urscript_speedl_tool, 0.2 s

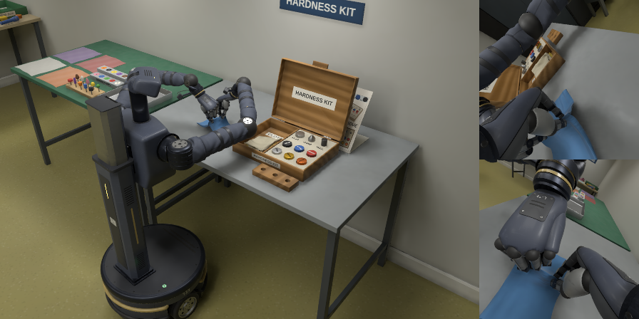R -105 1068 2054, -14 98 -15, -74 -1 67, 0, tips 17 37 125, 17 52 126, 7 45 62, -10 43 56, -22 42 51. L -155 1067 1999, 14 98 15, -74 1 67, 0, tips 15 -39 125, 16 -53 126, 7 -45 63, -10 -43 56, -22 -42 51. Base. Camera 1123, -1 55 84, 100 1 0

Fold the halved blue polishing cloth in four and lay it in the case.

speedl(in_tool([0.008, 0.000, -0.040, 0.00, 0.00, 0.00]), a=5) # right
rq_move(255) # right
set_thumb([0.000, 0.000, 0.000]) # right
set_index([0.000, 0.000, 0.000]) # right
set_middle([0.000, 0.000, 0.000]) # right
set_ring([0.000, 0.000, 0.000]) # right
set_little([0.000, 0.000, 0.000]) # right
speedl(in_tool([-0.007, -0.004, -0.040, 0.00, 0.00, 0.00]), a=5) # left
rq_move(254) # left
set_thumb([0.000, 0.000, 0.000]) # left
set_index([0.000, 0.000, 0.000]) # left
set_middle([0.000, 0.000, 0.000]) # left
set_ring([0.000, 0.000, 0.000]) # left
set_little([0.000, 0.000, 0.000]) # left
set_base([0.000, 0.000, 0.00])
